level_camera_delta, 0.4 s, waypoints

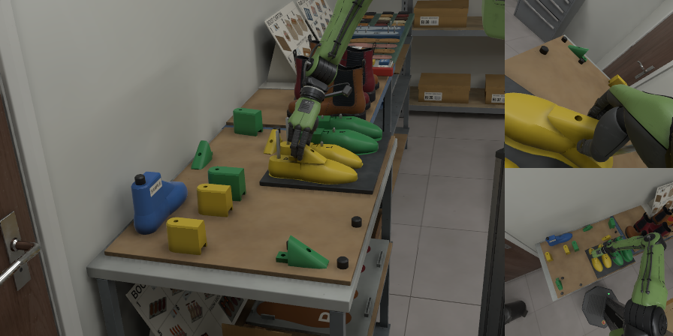R 88 650 1538, -19 98 2, -39 -5 -92, 26, tips 16 27 124, 19 72 125, 5 65 125, -10 43 56. Base. Camera 746, -3 41 91, 100 7 0

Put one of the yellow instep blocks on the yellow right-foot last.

R501500503501494502486t502541480i501469488m501486493r500500500 B500500501
